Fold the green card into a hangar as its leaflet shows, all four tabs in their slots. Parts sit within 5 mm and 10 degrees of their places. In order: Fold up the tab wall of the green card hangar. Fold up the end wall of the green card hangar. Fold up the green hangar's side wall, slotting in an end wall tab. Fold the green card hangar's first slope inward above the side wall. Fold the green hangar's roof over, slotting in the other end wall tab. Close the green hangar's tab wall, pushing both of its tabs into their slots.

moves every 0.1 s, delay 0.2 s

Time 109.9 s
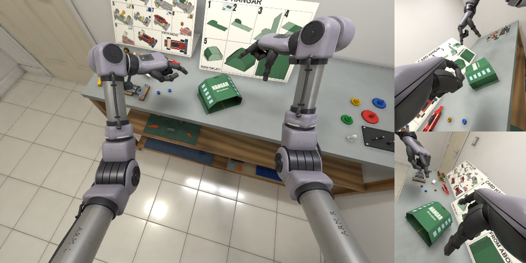C564 R548609364478597507437481575071t515488623i526605625m505544575r489540566l473538559e566614280 L475622358535593510420536453000t533422595i526390621m505460564r489463559l473464555e447618271 E497564

hold
hold
hold
hold
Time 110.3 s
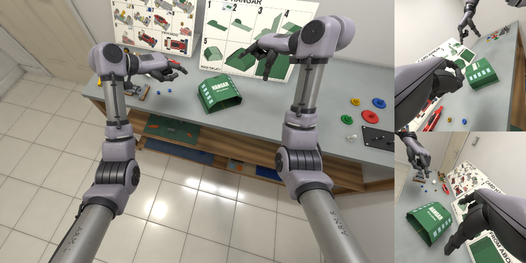C564 R548609364478597506437481575071t515488623i526605625m505544575r489540566l473538559e566614280 L475622358535593510420536453000t533422595i526390621m505460564r489463559l473464555e447618271 E497564

hold
hold
hold
hold
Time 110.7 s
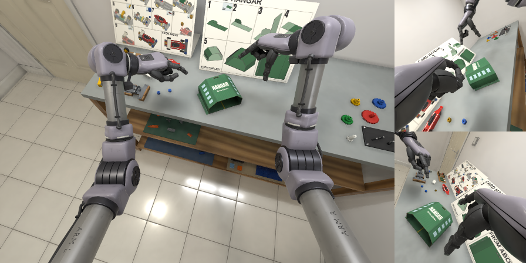C564 R548609364478597506437481575071t515488623i526605625m505544575r489540566l473538559e566614280 L475622358535593510420536453000t533422595i526390621m505460564r489463559l473464555e447618271 E497564

done
